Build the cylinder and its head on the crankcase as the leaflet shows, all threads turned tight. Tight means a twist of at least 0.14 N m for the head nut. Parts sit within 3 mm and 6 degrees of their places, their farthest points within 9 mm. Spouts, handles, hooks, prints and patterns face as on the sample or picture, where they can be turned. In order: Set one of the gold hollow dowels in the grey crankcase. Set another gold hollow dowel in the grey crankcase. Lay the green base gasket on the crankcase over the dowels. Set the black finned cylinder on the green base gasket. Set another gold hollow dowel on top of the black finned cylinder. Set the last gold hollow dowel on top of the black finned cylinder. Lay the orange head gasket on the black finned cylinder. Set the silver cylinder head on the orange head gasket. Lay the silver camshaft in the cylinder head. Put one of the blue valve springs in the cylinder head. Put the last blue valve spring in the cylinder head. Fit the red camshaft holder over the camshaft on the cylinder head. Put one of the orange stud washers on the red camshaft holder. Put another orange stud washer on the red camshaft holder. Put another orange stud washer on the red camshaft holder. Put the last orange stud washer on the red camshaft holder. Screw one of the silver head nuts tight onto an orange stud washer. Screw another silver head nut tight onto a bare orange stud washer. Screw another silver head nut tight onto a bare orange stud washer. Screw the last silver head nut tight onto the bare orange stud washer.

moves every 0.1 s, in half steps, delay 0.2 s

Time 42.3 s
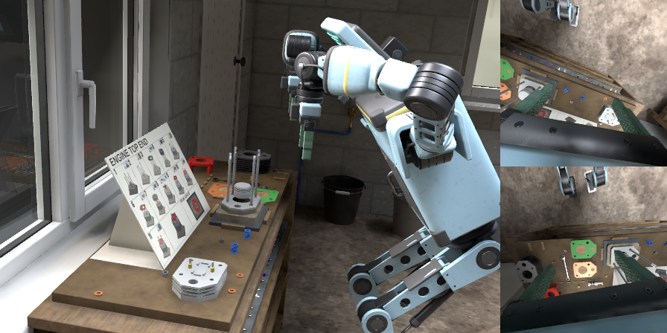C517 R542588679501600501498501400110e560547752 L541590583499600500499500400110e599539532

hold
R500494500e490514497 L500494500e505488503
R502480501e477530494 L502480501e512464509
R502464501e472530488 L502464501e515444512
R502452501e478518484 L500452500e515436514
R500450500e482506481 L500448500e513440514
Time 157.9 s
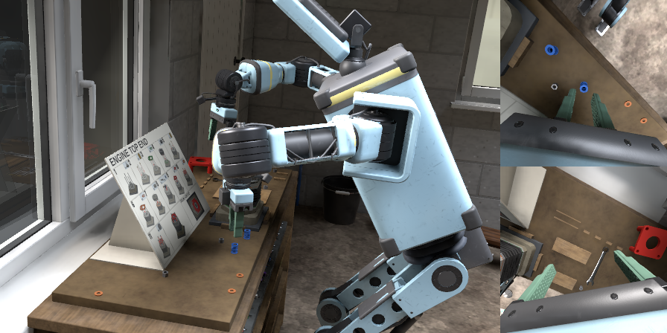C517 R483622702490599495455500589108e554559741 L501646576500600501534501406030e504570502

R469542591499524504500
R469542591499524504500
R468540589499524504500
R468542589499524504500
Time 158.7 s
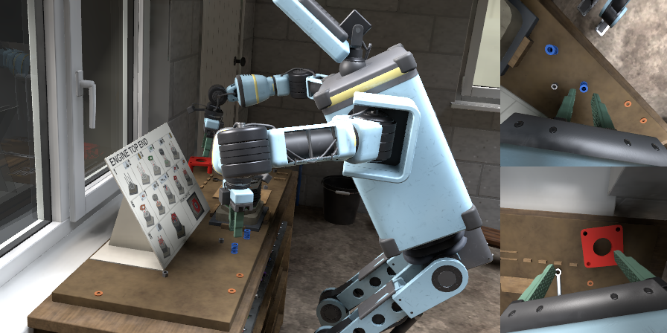C517 R469641742484599498490501599108e553569741 L501646576500600501534501406030e504570502

R491510525499506502500
hold
hold
hold
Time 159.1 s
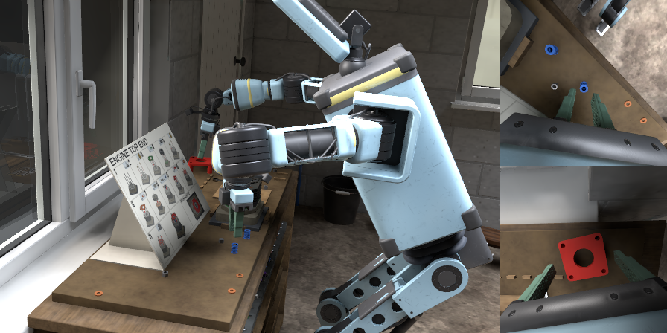C517 R466645750483599499498501600108e549573738 L501646576500600501534501406030e504570502

L500518500
L502534501498500501500
L502538499e493512511
L500532500
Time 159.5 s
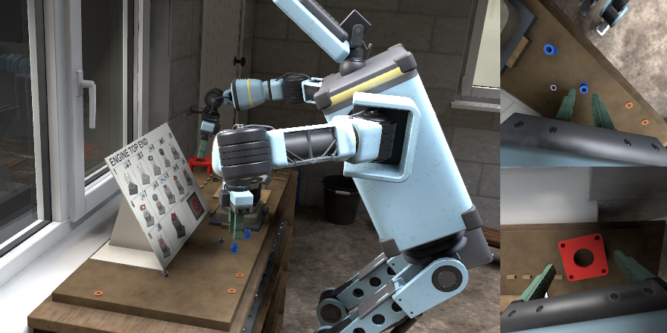C517 R466645750483599499498500600108e549573738 L501649576500600501534501406030e504571502

L500528500
L500524500
L500514500
hold
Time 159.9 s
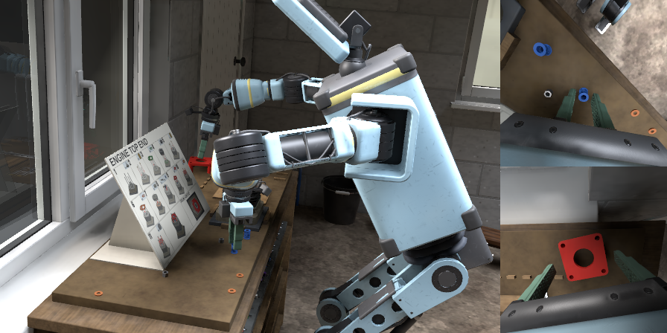C517 R466645750483599499498500600108e549573738 L501656576500600500534500406030e503574504

hold
L500500500500500500470
hold
hold
hold
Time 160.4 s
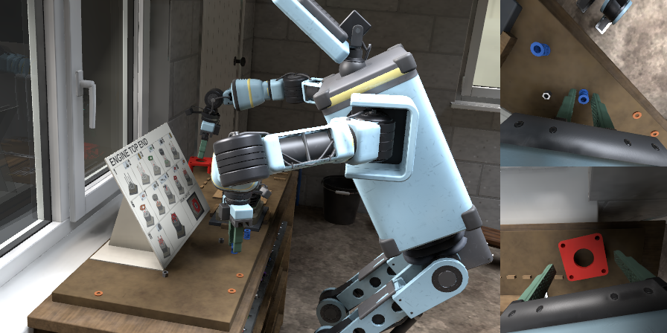C517 R466645750483599499498500600108e549573738 L501657576500600500534500406023e502575504

hold
hold
L501476502
L501452511
R500500500 L504434530
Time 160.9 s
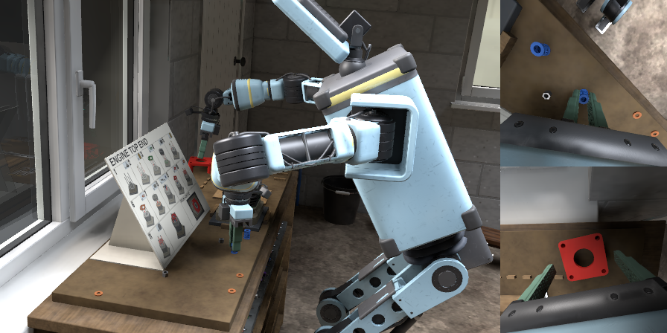C517 R466645750483599499498500600108e549573738 L501657576500600500534500406016e502575504

L511426553
L511422565e472460559
L512420570e472452565
L513422568e477456564
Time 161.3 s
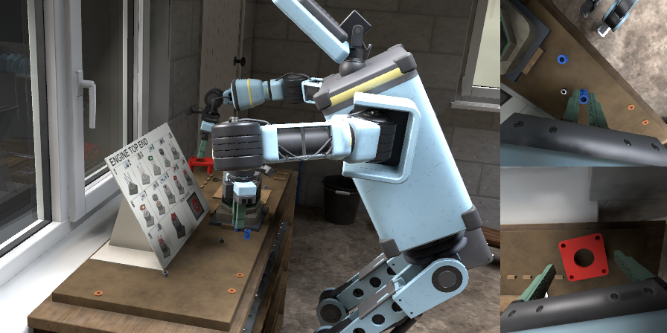C517 R466645750483599499498500600108e549573738 L503642584500600500534500406016e500569508

L513422568e481460563
Re498494499 L511420567e487454565
L510422569e491452566
L509426573502504501500e494458569
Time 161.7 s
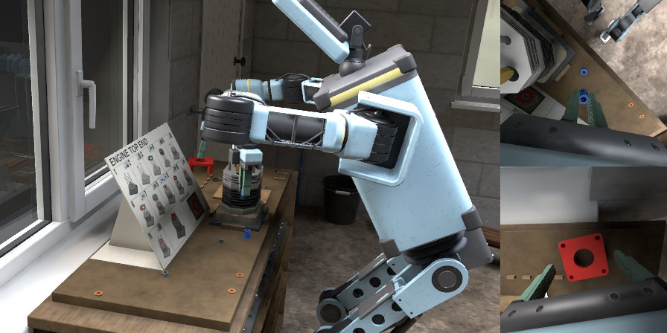C517 R466645750483599499498500600108e549573738 L505624600500600500534500406016e495559522

L504432578500512500500e496464576
L492440585500524500500e499470581
L479454592500534500500
L468472595502546501500
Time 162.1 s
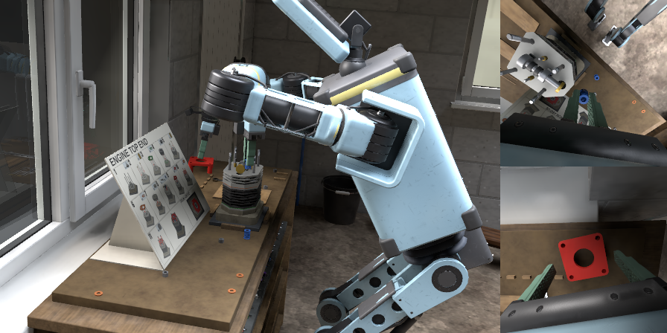C517 R466645750483599499498500600108e548573738 L506608616500600500528500404016e493550538

L463486591502552501500
L466496574502546501500
L474500551502534501500
L485502525499518502500
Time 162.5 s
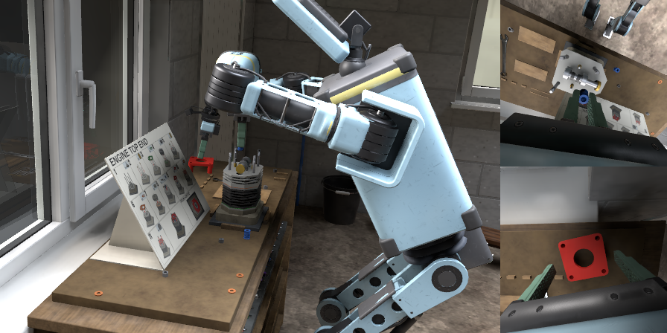C517 R466645750483599499498500600108e549573738 L500602636501600500494500400016e493549557

hold
hold
L500500500
L500502500
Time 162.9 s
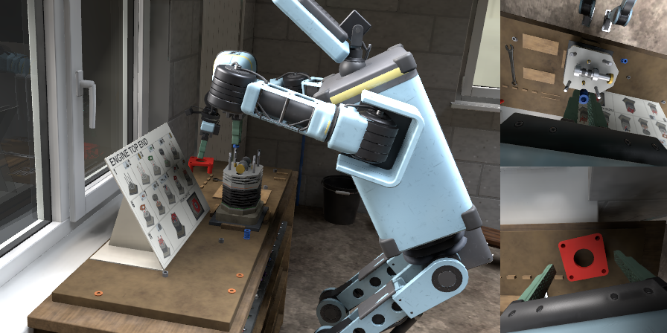C517 R466645750483599499498500600108e549573738 L497602641500600500482500402016e494550564

L500512500
L500526500
L500532500502500501500
L500530500
L501526498
